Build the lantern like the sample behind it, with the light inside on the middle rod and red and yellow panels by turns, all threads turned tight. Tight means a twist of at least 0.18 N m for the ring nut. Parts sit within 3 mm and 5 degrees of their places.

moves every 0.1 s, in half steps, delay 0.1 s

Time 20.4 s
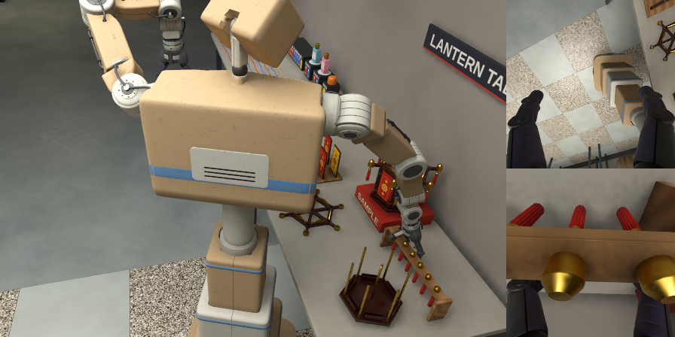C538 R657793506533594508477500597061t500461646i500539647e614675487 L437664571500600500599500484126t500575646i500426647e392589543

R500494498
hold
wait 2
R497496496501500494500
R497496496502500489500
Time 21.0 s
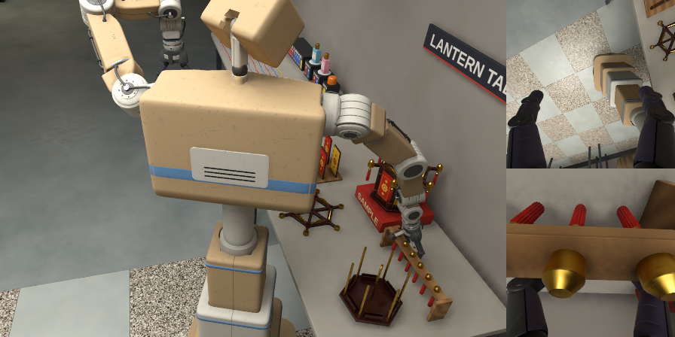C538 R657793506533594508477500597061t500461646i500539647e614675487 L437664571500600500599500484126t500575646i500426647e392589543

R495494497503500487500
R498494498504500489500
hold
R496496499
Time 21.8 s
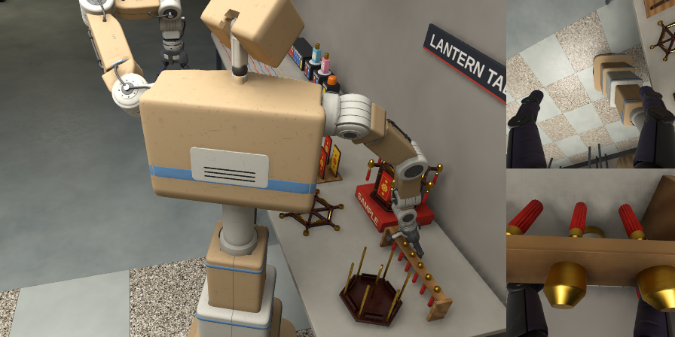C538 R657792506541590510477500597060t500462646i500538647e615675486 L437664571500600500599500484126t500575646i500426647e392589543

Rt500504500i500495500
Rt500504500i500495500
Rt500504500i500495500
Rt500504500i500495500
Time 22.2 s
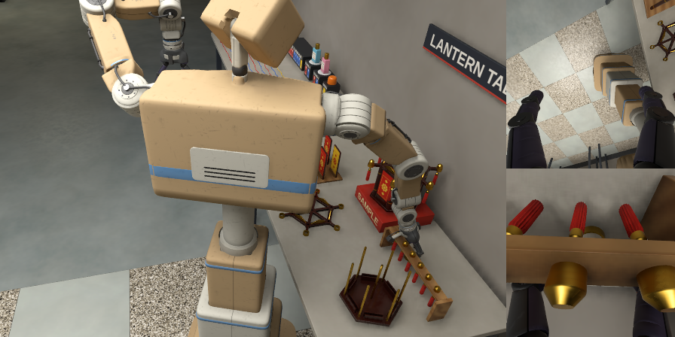C538 R657792506541591510477500597048t500468646i500532647e615675486 L437664571500600500599500484126t500575646i500426647e392589543

Rt500504500i500495500
Rt500504500i500495500
Rt500500501i500498499
Rt500506499i500489497
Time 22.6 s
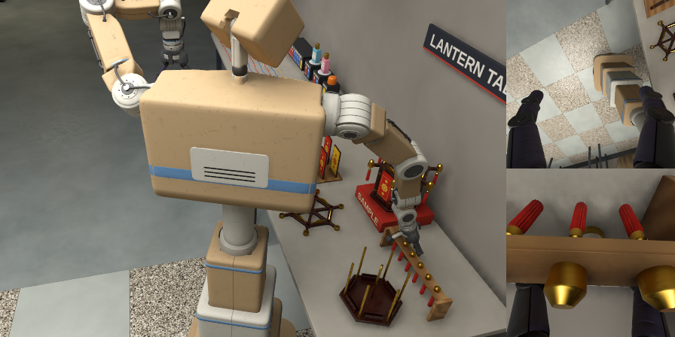C538 R657792506541591510477500597039t500472646i500528647e615675486 L436664571500600500599500484126t500575646i500426647e392589543

R498496498t500513496i500480493
Rt500518494i500474491
hold
R498484498t500518494i500474491
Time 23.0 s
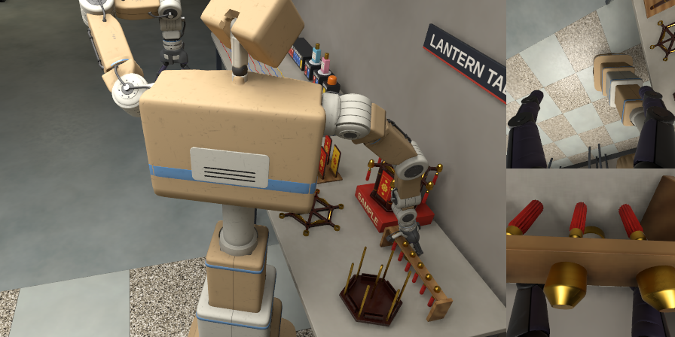C538 R657792506541591510477500597036t500473646i500525646e615675486 L437664571500600500599500484126t500575646i500426647e392589543

R498464498
R500438498i500475491e549434498
R500414498
R498400498
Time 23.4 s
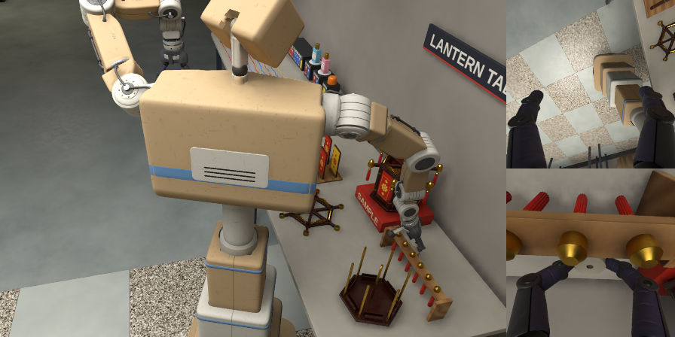C538 R657784506542590510477500597036t500473646i500525646e621667486 L437664571500600500599500484126t500575646i500426647e392589543

R498392498
R493390495500498500500
R486394493500494500500
R466408483500490500500
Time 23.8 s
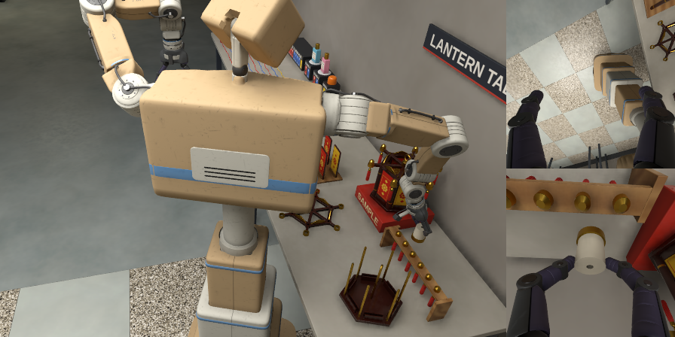C538 R656762506542590510476500597036t500473646i500525646e631648477 L437664571500600500599500484126t500575646i500426647e392589543

R439426472500488500500
R419442464500486500500
R412448459500484500500
R412450459500486500500
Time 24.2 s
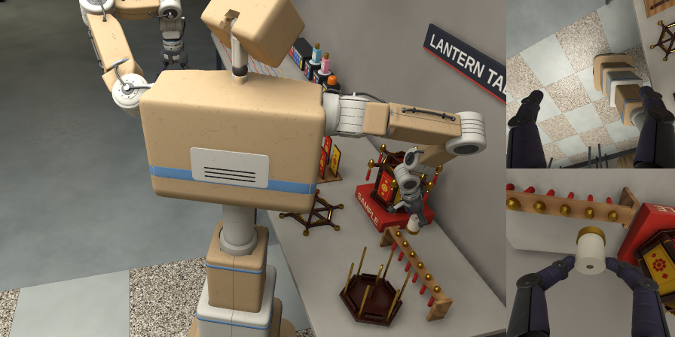C538 R643748500540590514468500595036t500473646i500525646e634637464 L436664571500600500599500484126t500575646i500426647e392589543

R416454460498486500500
R426458466500488500500
R441468473500490500500
R463480481
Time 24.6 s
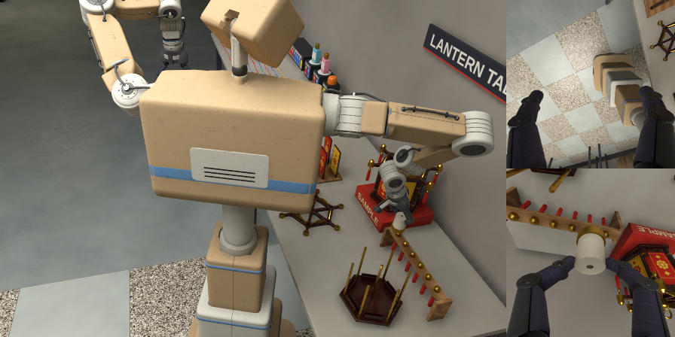C538 R627739493539590517459500591036t500473646i500525646e634633456 L436664571500600500599500484126t500575646i500426647e392589543

R481490490
hold
hold
hold
hold
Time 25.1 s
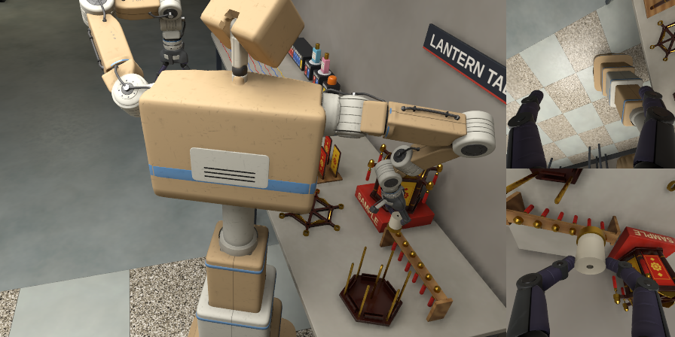C538 R624738492539591518458500591036t500473646i500525646e634632455 L437664571500600500599500484126t500575646i500426647e392589543

R497500496
hold
hold
hold
B496502498
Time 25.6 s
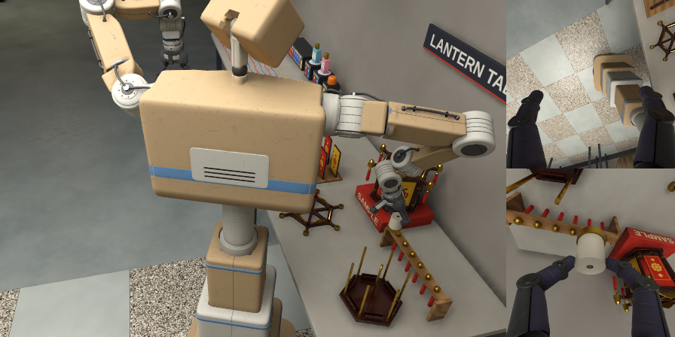C538 R624738492539591518458500591036t500473646i500525646e634632455 L437664571500600500599500484126t500575646i500426647e392589543

B486508493
B472515487
B460522482
B454526479
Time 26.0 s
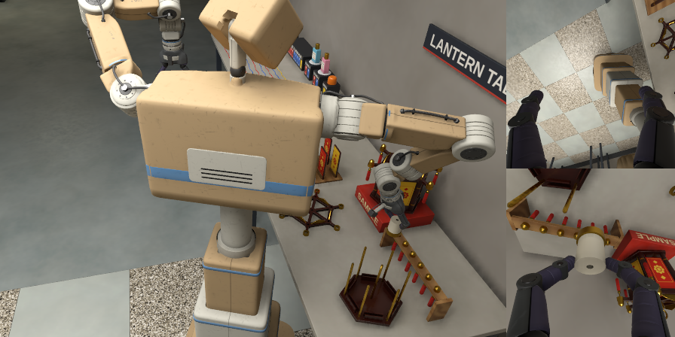C538 R621738486539591517460501591036t500473646i500525646e629632448 L435664569499600499598500482126t500575646i500426647e388589539

B454526478
R500500500 B461521481
B473514488
B488507495
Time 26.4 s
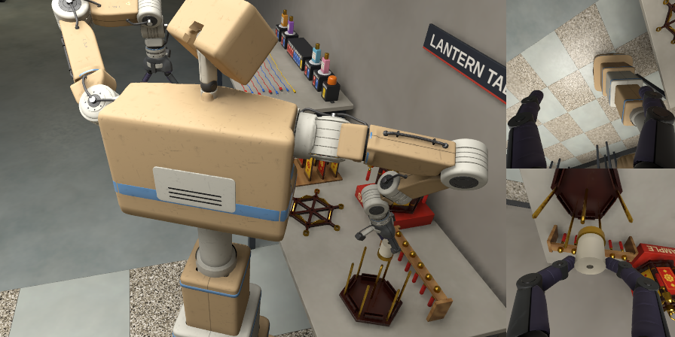C538 R607737460540590515465500594036t500473646i500525646e615632424 L426664553500600500597500477126t500575646i500426647e380589529

hold
hold
hold
hold
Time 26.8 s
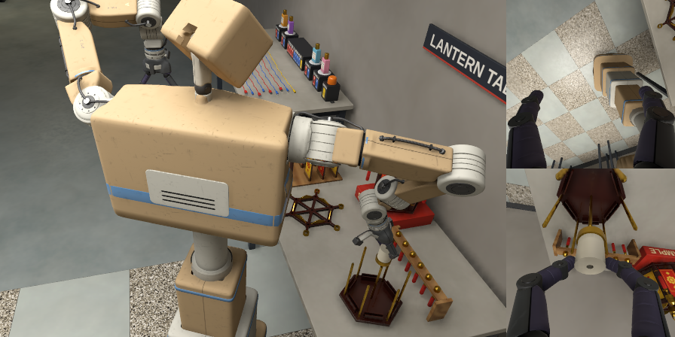C538 R606738458540591514466500594036t500473646i500525646e612632420 L426664553500600499597500476126t500575646i500426647e379589528

hold
hold
hold
hold
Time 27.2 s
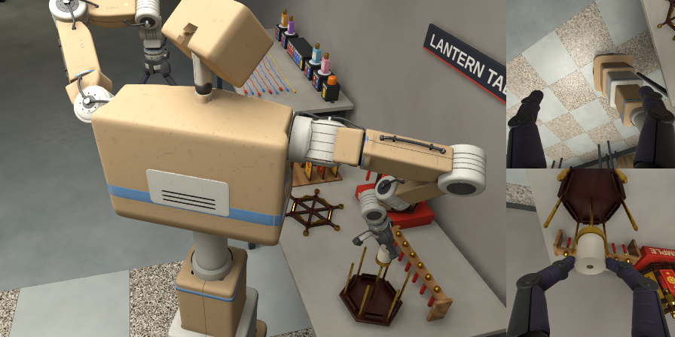C538 R605738457540590514466500594036t500473646i500525646e612632420 L425664552500600500597500476126t500575646i500426647e378589528

hold
hold
R499502496
R501508496498498498500
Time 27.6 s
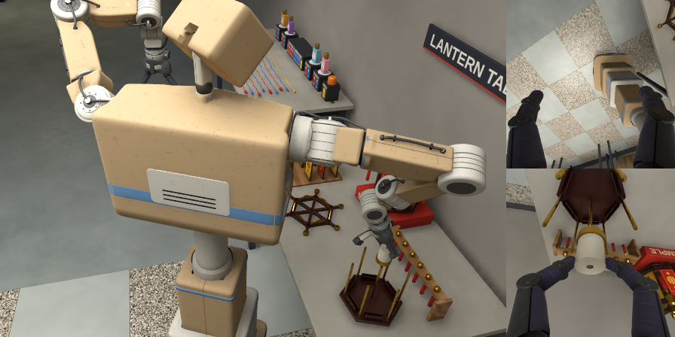C538 R606738457540591514466500594036t500473646i500525646e612632420 L426664553500600500597500476126t500575646i500426647e379589528

R500506498
hold
hold
hold
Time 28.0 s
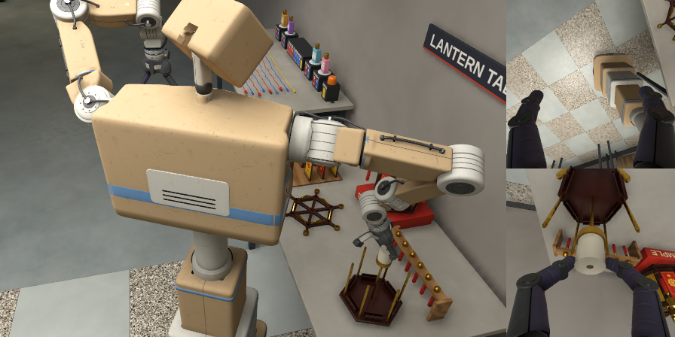C538 R606739457540590514465502594036t500473646i500525646e612633421 L426664552500600500597500476126t500575646i500426647e379589528

hold
hold
R497508496
R497518495t500519493i500476492
R497520495
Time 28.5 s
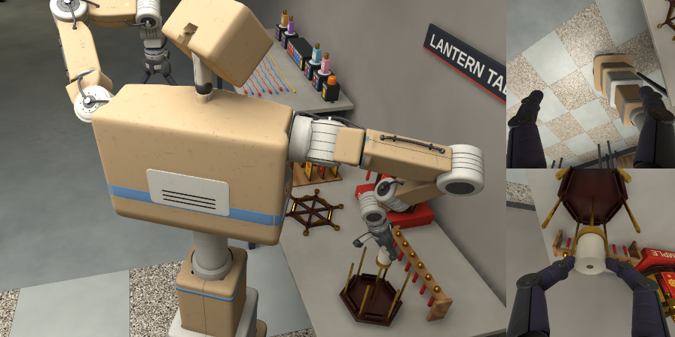C538 R606741457540590514465501594036t500473646i500525646e612633422 L426664552500600500597500476126t500575646i500426647e379589528

R497516496
R498508498
R497502496
hold
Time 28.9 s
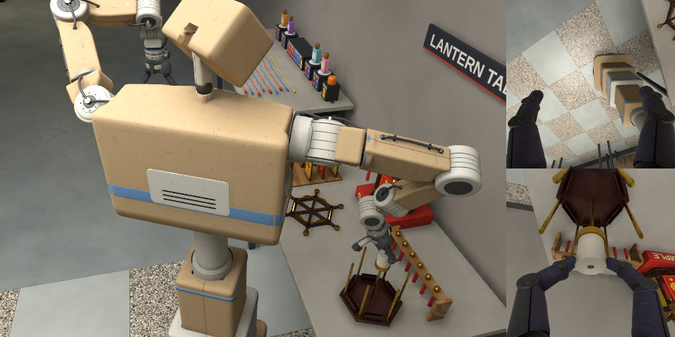C538 R606744457540590514465502594036t500474645i500526646e613636424 L426664552500600500597500476126t500575646i500426647e379589528

hold
R498516498
R498540498
R498564498
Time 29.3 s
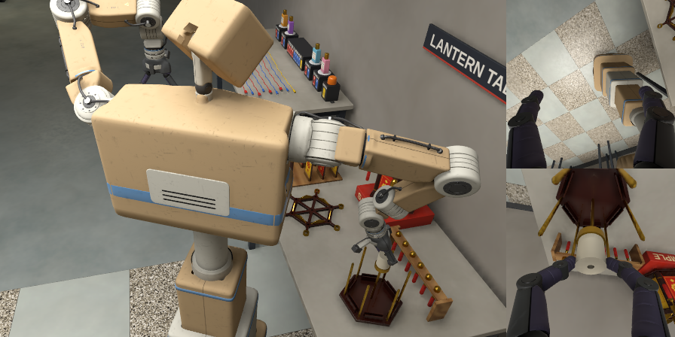C538 R606747457540590514465501594036t500474645i500526646e613637425 L426664552500600500597500476126t500575646i500426647e379589528

R498576498
R495582497
R495584497
R496584499
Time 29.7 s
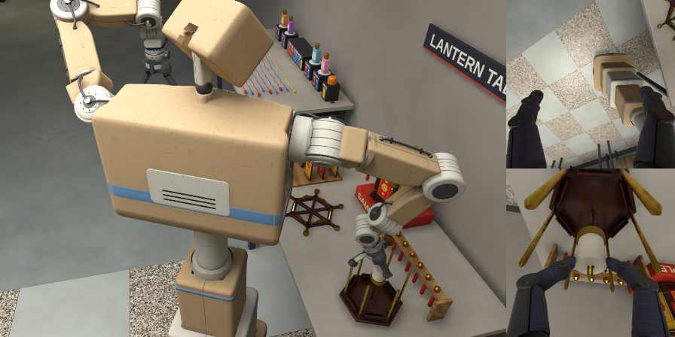C538 R606764457540590514465502594036t500474645i500526646e612649435 L426664552500600500597500476126t500575646i500426647e379589528

R498584498
R498574498
R496562499
R496548499
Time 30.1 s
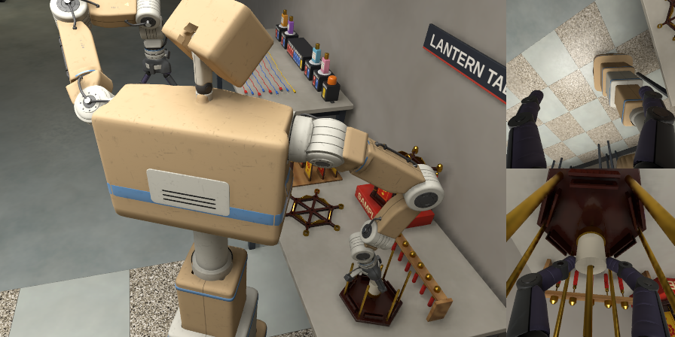C538 R606781457540590514465501594036t500474645i500526646e606663442 L426664552500600500597500476126t500575646i500426647e379589528

R498534498
R498514498
R498502498
hold
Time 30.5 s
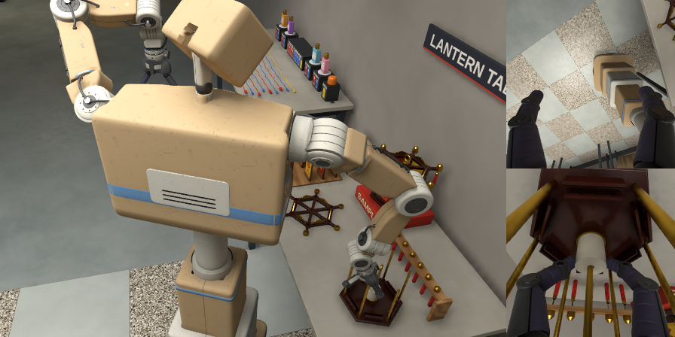C538 R606787457540590514465501594036t500474645i500526646e602670444 L426664552500600500597500476126t500575646i500426647e379589528

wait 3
R498496500
hold
hold
Rt500509498i500486497
Rt500501500i500499500
Rt500498500i500502500
Rt500496500i500504500
Rt500495500i500506500
Rt500495500
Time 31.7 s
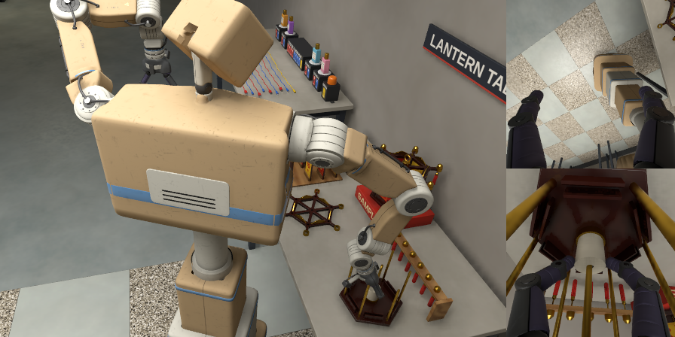C538 R606787457540590514465501594041t500470646i500528647e602669444 L426664552500600500597500476126t500575646i500426647e379589528

Rt500498500
Rt500499500
R497484496
R498464498
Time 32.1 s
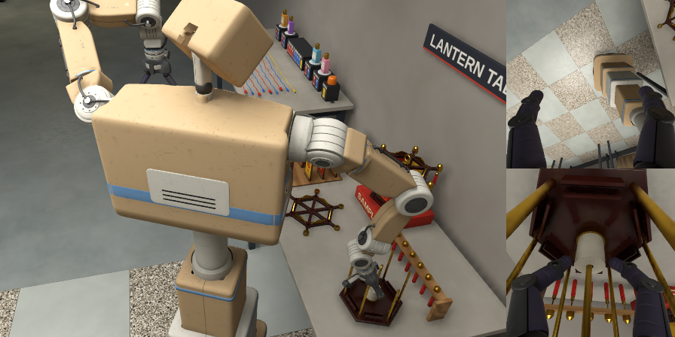C538 R606787457540590514465501594050t500466646i500533647e602669444 L426664552500600500597500476126t500575646i500426647e379589528

R500436498
R500412498
R500396498
R500390498
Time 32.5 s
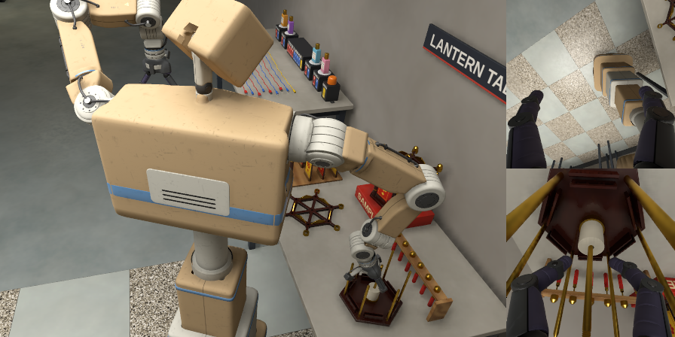C538 R606776457540591513465502594050t500466646i500533647e607660440 L426664552500600500597500476126t500575646i500426647e379589528

R500388498500498502500t500504500i500495500
R500388500499498504500
R500388510498494509500t500504500i500495500
R499392527495490515500t500504500i500496500
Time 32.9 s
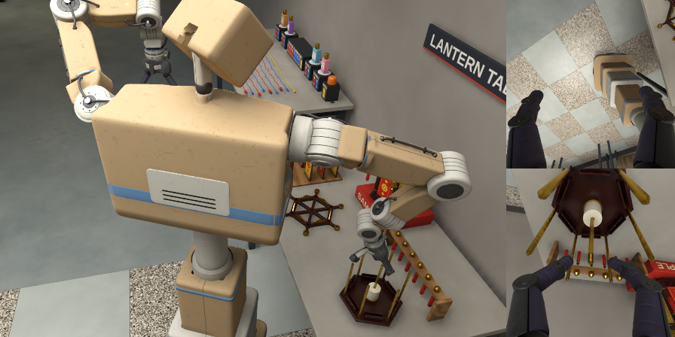C538 R606753457539591513464501593044t500469646i500530647e613642429 L426664552500600500597500476126t500575646i500426647e379589528

R502404547492490520500t500504499i500493498
R506424566490490519500t500502500i500498500
R508448586489490517500t500506499i500490498
R506478597489492517500t500500501i500502501
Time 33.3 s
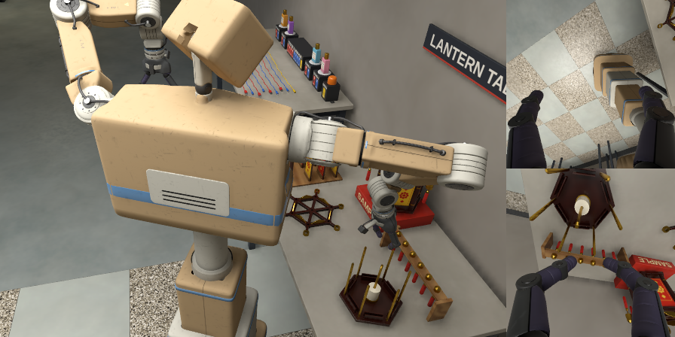C538 R606734467526596512457500590034t500473645i500524646e613631423 L426664552500600500597500476126t500575646i500426647e379589528

R504514595490492519500
R501550582490490519500e501534592
R500576557490490519500e493538585
R502586538492490518500
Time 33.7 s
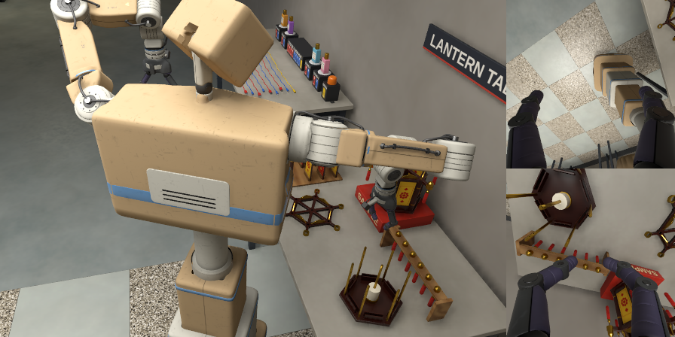C538 R607737485512599506451501587035t500474646i500525647e614638439 L426664553500600500597500476126t500575646i500426647e379589528

R499582516493490516500
R499568506496492511500
R498540500497496505500
R498516498
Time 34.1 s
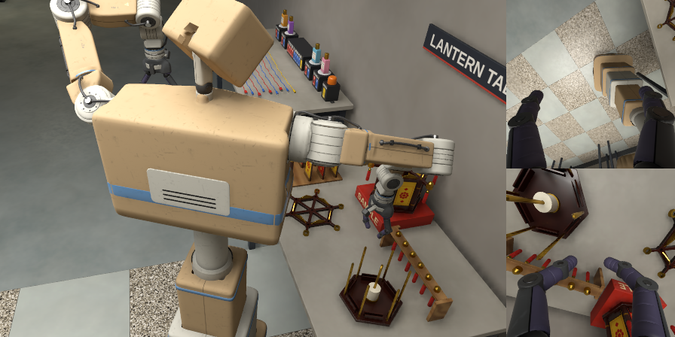C538 R607754491500600501445500584036t500473646i500526647e611646451 L426664552500600500597500476126t500575646i500426647e378589527

hold
hold
hold
hold
B501501500
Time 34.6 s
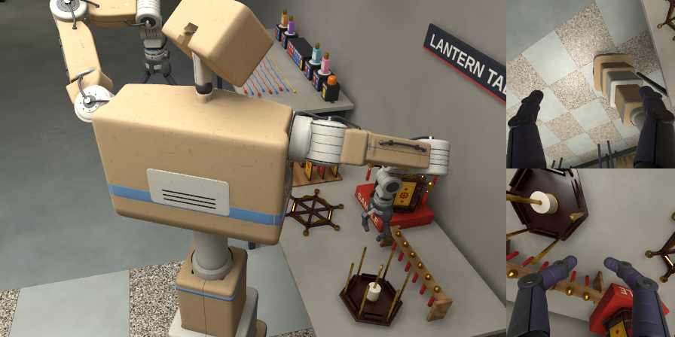C538 R607757491500600500445500583036t500473646i500526647e610648452 L426664552500600500597500476126t500575646i500426647e379589528

B503502501
B507504503
B512506504
B517508506
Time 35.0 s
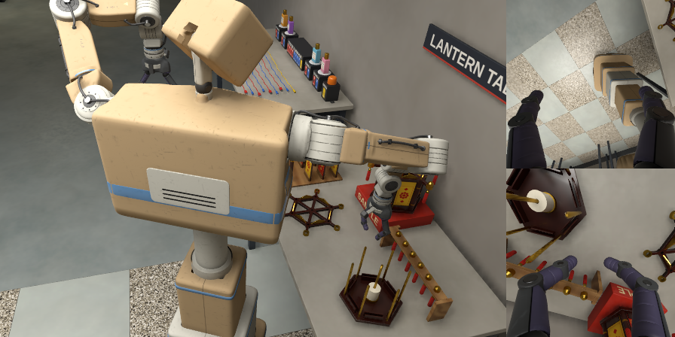C538 R607757494500600500444500583036t500473646i500526647e610648454 L425664554500600500597500476126t500575646i500426647e378589529

B521510507
B524512509
B527514510
B531516511
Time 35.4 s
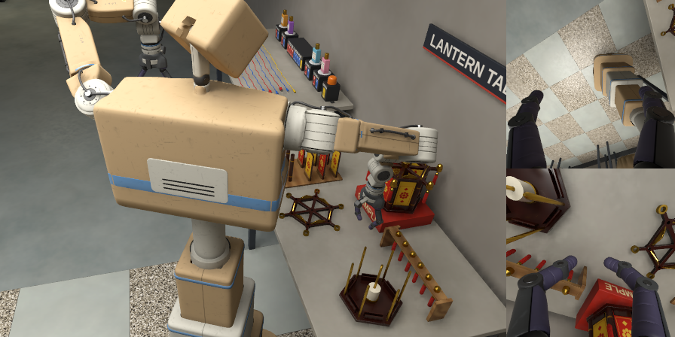C538 R603757507500600500443500582036t500473646i500526647e608648466 L420664563500600500598500478126t500575646i500426647e374589536

B534517512
B536519513
B539520514
B542522514
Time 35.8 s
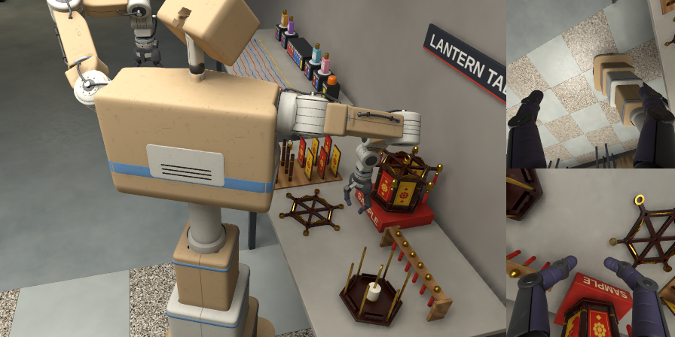C538 R598757527500600500440500580036t500473646i500526647e604648485 L412664577500600500598500482126t500575646i500426647e368589547

B544522515
B545523516
B546524517
B547525517
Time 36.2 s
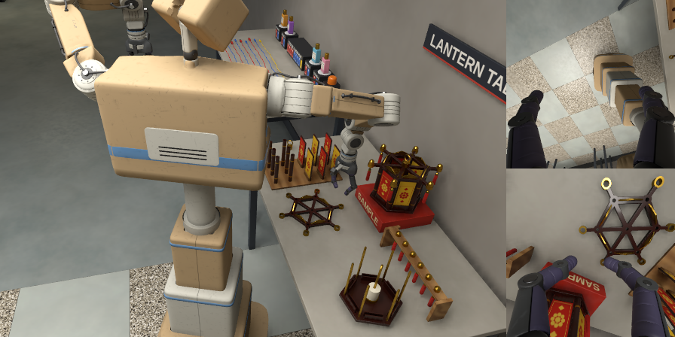C538 R589757552500600500436500577036t500473646i500526647e597648511 L402664594500600500599500486126t500575646i500426647e359589562

B548525517
B547524517
B547525517
B546524516
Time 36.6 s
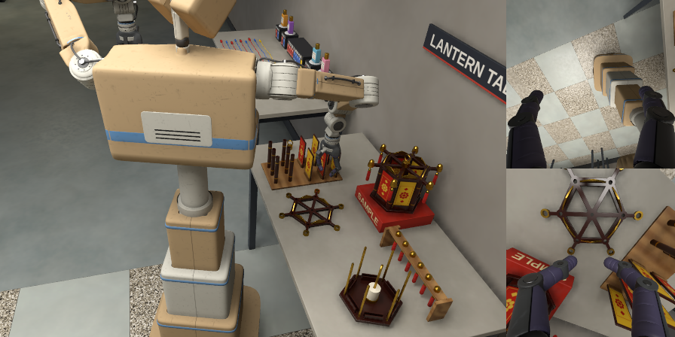C538 R578757580500600500433500574036t500473646i500526647e589648539 L389664612500600500600500491126t500575646i500426647e348589578

B546524516
B544522515
B542522515
B540520514
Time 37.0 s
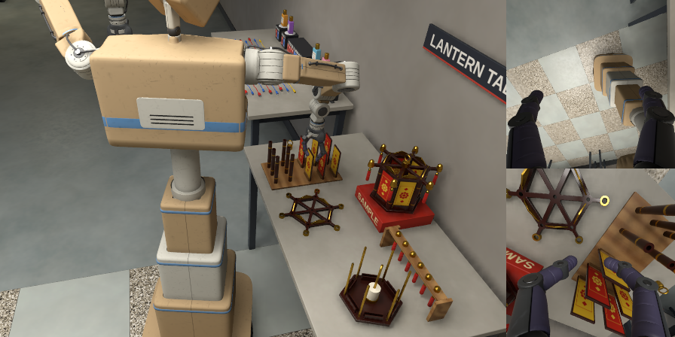C538 R567757605500600500429500571036t500473646i500526647e579648565 L377664629500600500600500496126t500575646i500426647e337589593

B538520514
B535518512
B532517511
B529514510
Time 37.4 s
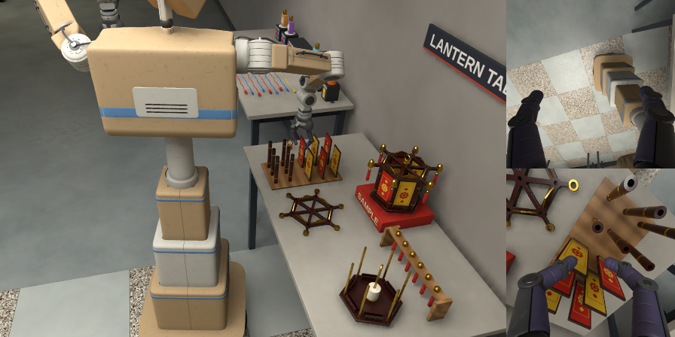C538 R557757625500600500427500568036t500473646i500526647e570648586 L366664642500600500600500500126t500575646i500426647e327589605

B526513510
B521511508
B518509506
B514507505
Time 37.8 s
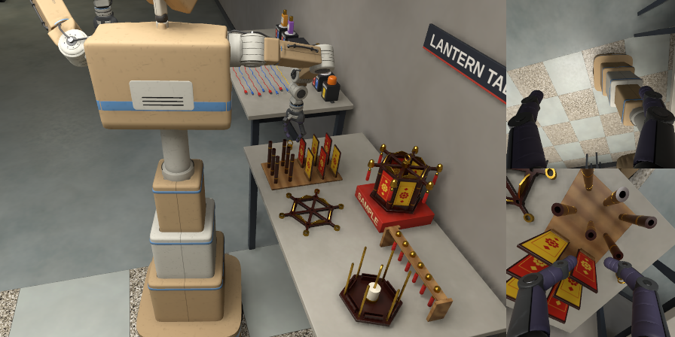C538 R550757639500600500425500566036t500473646i500526647e564648601 L359664650500600500600500502126t500575646i500426647e320589613

B509505503
B505503502
hold
hold
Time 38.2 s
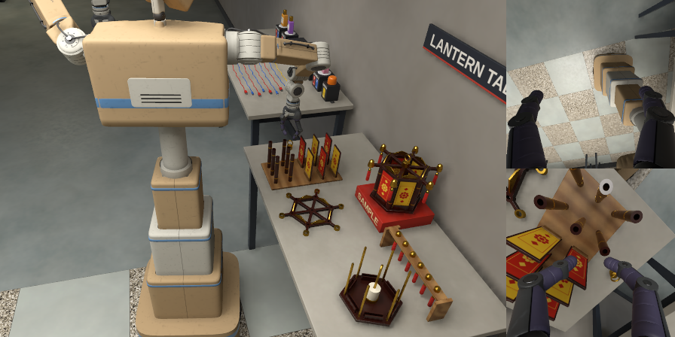C538 R547757643500600500424500565036t500473646i500526647e561648606 L356664653500600500600500503126t500575646i500426647e317589616

hold
hold
hold
hold
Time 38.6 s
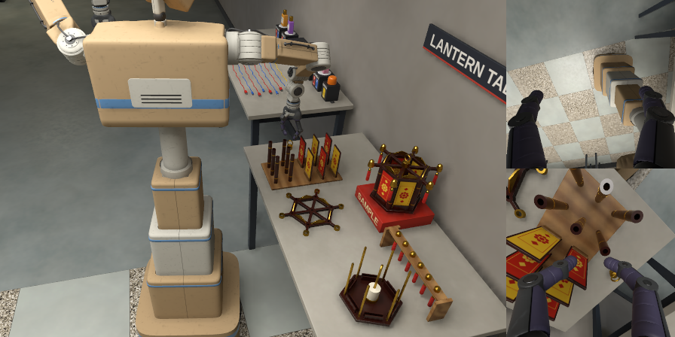C538 R548757643500600500424500565036t500473646i500526647e561648607 L356664653500600500600500503126t500575646i500426647e317589616

hold
hold
R481506508
R465518518500498500500
R469542517
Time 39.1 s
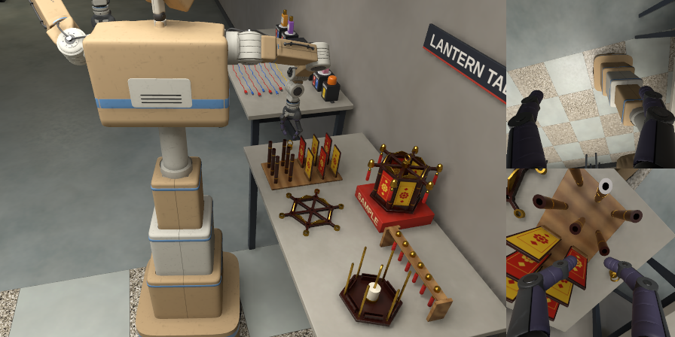C538 R546757644500600500424500565036t500473646i500526647e560649608 L356664653500600500600500503126t500575646i500426647e317589616

R483560508
R494558499
R498542498
R499522496
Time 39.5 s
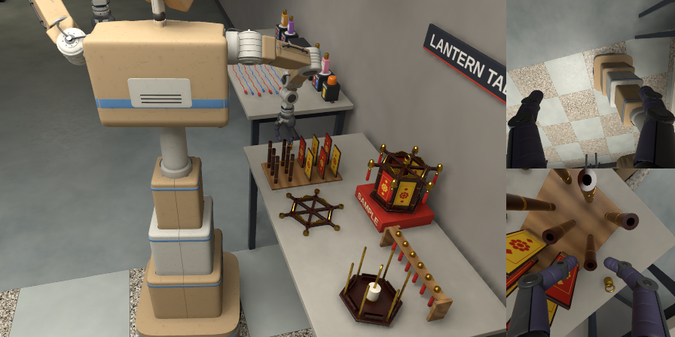C538 R542768646499600499424500565036t500473646i500526647e554656613 L356664653500600500600500503126t500575646i500426647e317589616

hold
hold
hold
Rt500505500i500495500
hold
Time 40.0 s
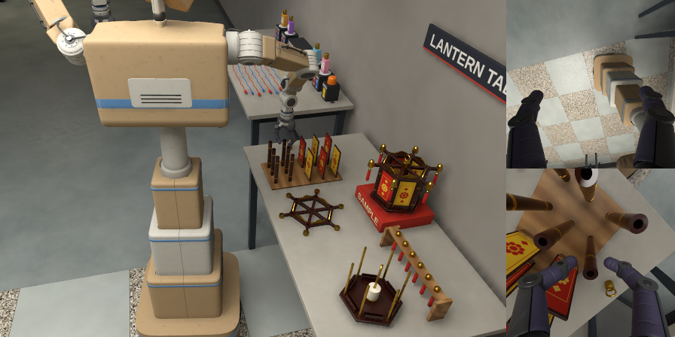C538 R542772646500600500424500565036t500473646i500526647e553658613 L356664653500600500600500503126t500575646i500426647e317589616

Rt500505500i500495500
Rt500505500i500495500
Rt500505500i500495500
Rt500505500i500495500
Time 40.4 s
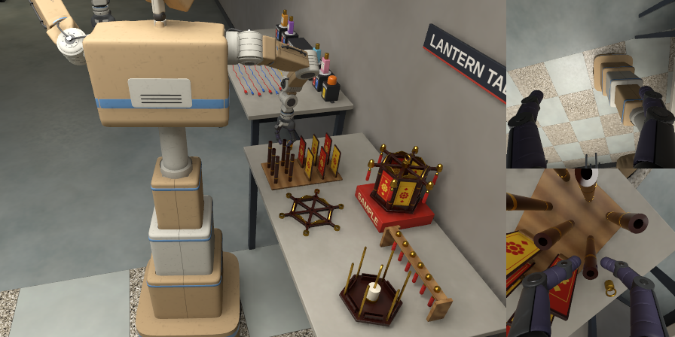C538 R542772646500600500424500565025t500479646i500521647e553658613 L356664653500600500600500503126t500575646i500426647e317589616

Rt500505500i500494500
Rt500505500i500494500
Rt500501500i500499500
Rt500504498i500493497
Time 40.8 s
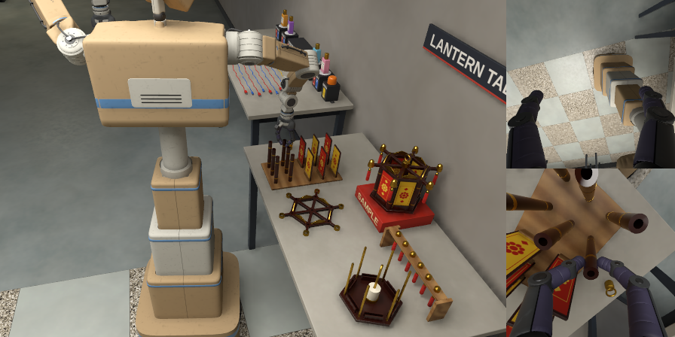C538 R542772646500600500424500565015t500485647i500516647e553658613 L356664653500600500600500503126t500575646i500426647e317589616

Rt500508496i500487494
Rt500511495i500483492
R498486498i500484493
R498466498t500511496
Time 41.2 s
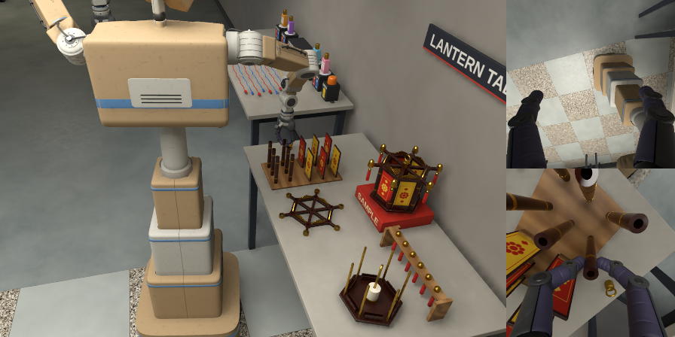C538 R542772646500600500424500565012t500486646i500514646e553658613 L356664653500600500600500503126t500575646i500426647e317589616

R500440498
R498416498
R497402496
R499396496
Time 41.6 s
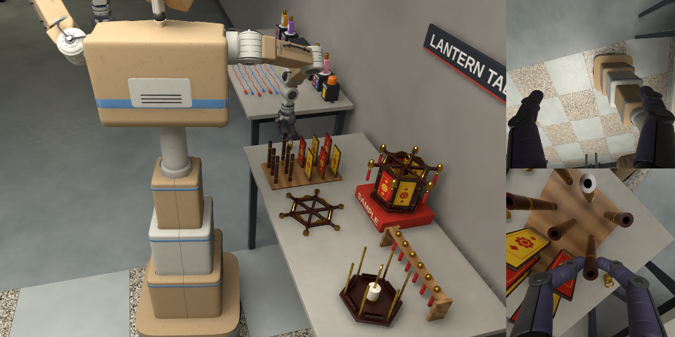C538 R542761646500600500424500565011t500486646i500514646e558652610 L356664653500600500600500503126t500575646i500426647e317589616

R500394498
R498392498e518450488
R505396495e517452484
R520400488
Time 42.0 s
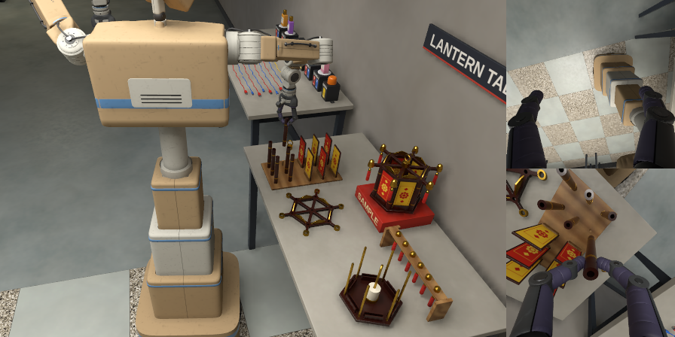C538 R542740646500600500424500565011t500486646i500514646e563641605 L356664653500600500600500503126t500575646i500426647e317589616

R542420477
R562444467
R566466466
R555476470
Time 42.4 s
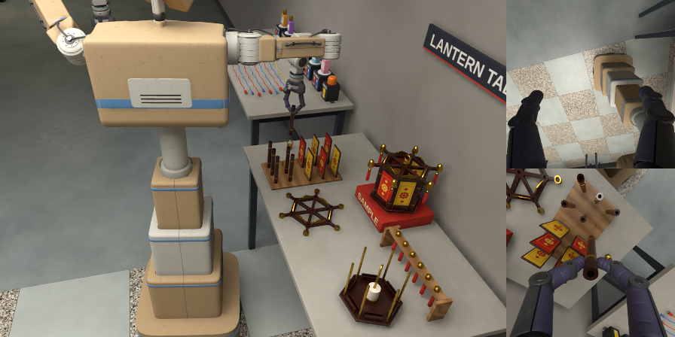C538 R551724642500600500424500565011t500486646i500514646e568634596 L356664653500600500600500503126t500575646i500426647e317589616

R535484480500498500500
hold
hold
R498496498
